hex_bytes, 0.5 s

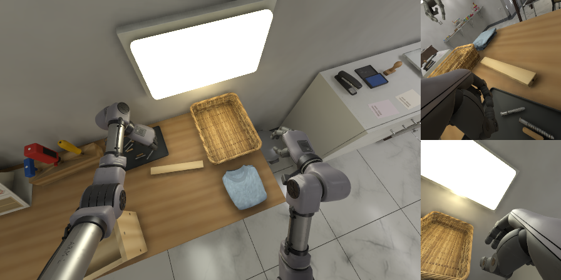R 227 585 251, -19 90 38, -6 -40 91, 23, tips 15 28 124, 22 66 125, 5 66 125, -11 40 66, -27 38 60. L -276 782 314, 0 100 0, -98 0 20, 0, tips 16 -39 105, 21 -51 104, 5 -43 73, -11 -40 64, -27 -38 58. Base. Head 0 66. Camera 1608, 0 91 41, 100 0 0

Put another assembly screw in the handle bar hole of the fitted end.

800800800800800800C0080080080080080080080080080080080080080080080087A7F6974800800800F057F385983180679D83C8007F981980080080F800800813800800800800800
